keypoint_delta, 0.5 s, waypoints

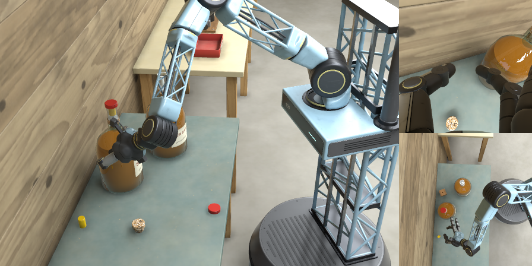R -334 999 1328, -69 61 40, 49 -2 87, 37, tips 0 -31 176, 30 121 160, 0 29 178, -30 122 159. Camera 1254, -2 57 82, 100 3 0

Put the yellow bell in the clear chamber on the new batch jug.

R414623462517524455491525456t500500500i500504496m500500499r500503497
